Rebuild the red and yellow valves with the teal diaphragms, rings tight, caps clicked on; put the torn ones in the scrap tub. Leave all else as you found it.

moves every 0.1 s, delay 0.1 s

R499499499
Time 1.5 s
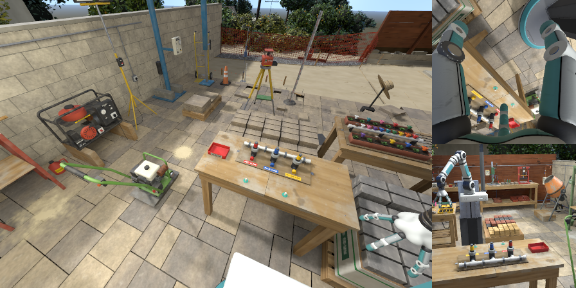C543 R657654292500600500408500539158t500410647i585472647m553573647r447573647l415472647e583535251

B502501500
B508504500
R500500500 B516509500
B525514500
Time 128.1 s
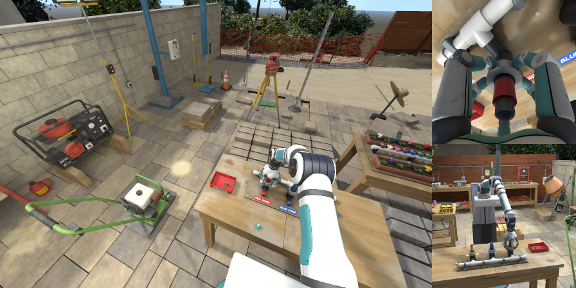C543 R590722397500600500459499409056t500465645i534489646m522529646r479530646l466489646e575593321

Rt500491501i508496500m504506500r495506500l491497500
Rt500493501m504506501
Ri505499501l496499501
R500499498500505500500l499500500
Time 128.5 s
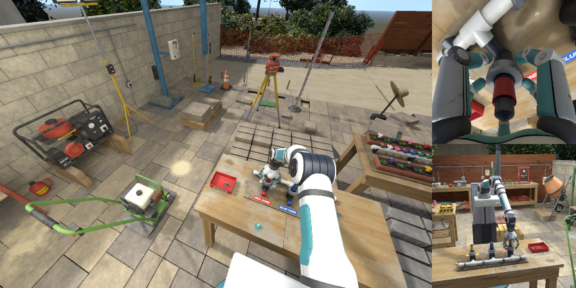C543 R590722397500600500458499409070t500457646i541486646m525534646r474535646l458486646e576593320

R500499498500514500500
R501498499501527500500r500500501
R501498499501539500500
R501499499500546500500t500499500
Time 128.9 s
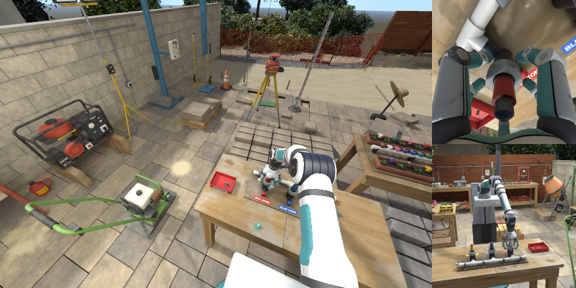C543 R591722397500600500434500425072t500457646i542487647m526535647r474536646l458487646e576593320

R500499499500548500500
R500499499500549500500
R500499498500549500500
R501499498500549500500
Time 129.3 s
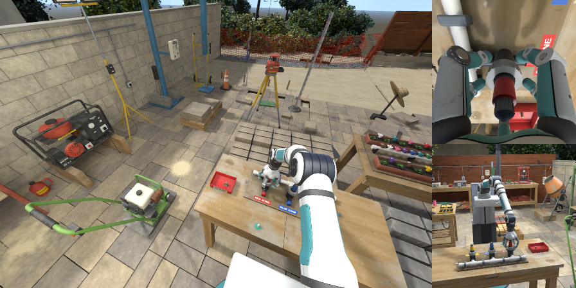C543 R590722397500600500401500487072t500456646i542487647m526535647r474536647l458487646e576593320

R501498499500548500500
R501498499500548500500t500503500i496501500m498497500r503497500l503501500
R500499499500549500500t500506500i494502500m496494500r505494500l506502500
R500499498500549500500t500509500m497496500r503495500l509503500
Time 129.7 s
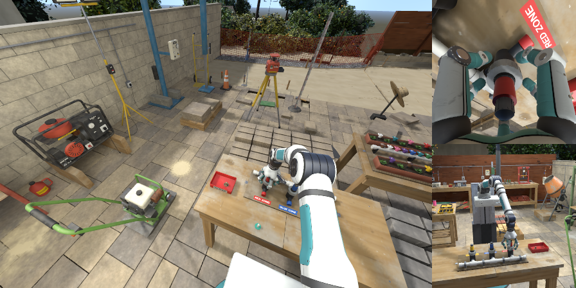C543 R591722397500600500417500556069t500457646i540487647m525534647r475534647l460487646e576593320

R500499499500549500500t500504501i494502500m497496500r503495500l504501501
R501499499500543500500t500504500i495501500m497496500r503496500l504501500
R501499499500533500500t500505499i492502498m495494498r505493498l506502498
Rt500519492i475508488m485479489r516479488l525508489
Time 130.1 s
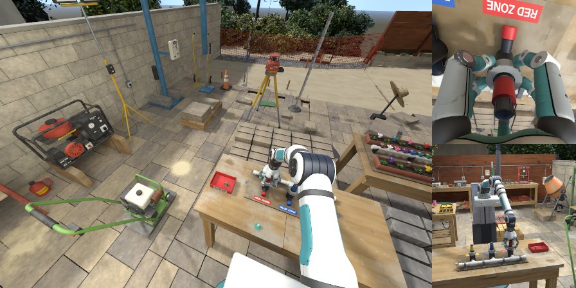C543 R590722397500600499469501595056t500464647i534488647m521529647r479529647l466489647e575593321

R500499498501494501500t500529485i462513476m476468477r523468476l537512477
R500498498501475501500t500527486i464513477m477470478r522469477l535511479
R500497499500461500500t500523488i468511481m480473481r521473481l531510482
R500497499500454500500t500521490i470510483m481474483r520475483l529510484
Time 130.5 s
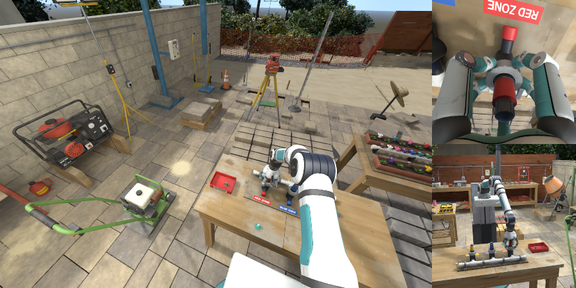C543 R590722397500600500454500589051t500467645i532490646m520527646r480527646l469490645e576593320

R501497499500452500500i471510484m482475484r520475484l528510485
R501497499500452500500
R500497499500451500500t500520490
R500497499500451500500
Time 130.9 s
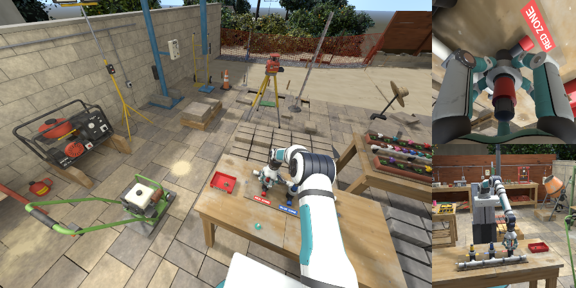C543 R590722397500600499407500538051t500467645i532489646m520527646r480527646l469490645e576593320

R500497499500452500500
R500497499500452500500
R501497498500451500500
R501497498500451500500
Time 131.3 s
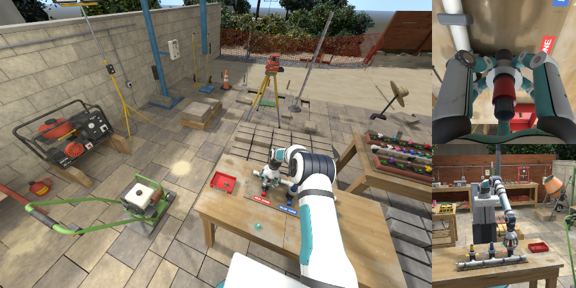C543 R590722397500600500406500467051t500467645i532489646m520527646r480527646l469490645e575593320

R501496498500452500500t500521490r521475483
R501497498500457500500
R500499498500467500500
R500500499500479500500
